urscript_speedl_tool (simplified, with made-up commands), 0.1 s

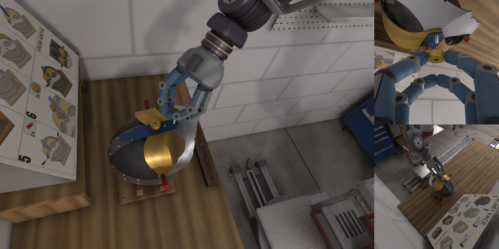R 27 395 283, -43 79 -44, 71 0 -70, 19, tips 18 -17 146, 18 17 146, -18 5 142, -18 -6 142. Base. Camera 702, 13 83 54, 99 -15 0

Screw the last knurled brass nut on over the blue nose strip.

speedl(in_tool([0.018, 0.006, 0.014, 0.00, 0.00, 0.00]), a=5)
rq_move(248)
set_thumb([0.000, 0.000, 0.000])
set_index([0.000, 0.000, 0.000])
set_middle([0.000, 0.000, 0.000])
set_ring([0.000, 0.000, 0.000])
set_base([0.000, 0.000, 0.00])
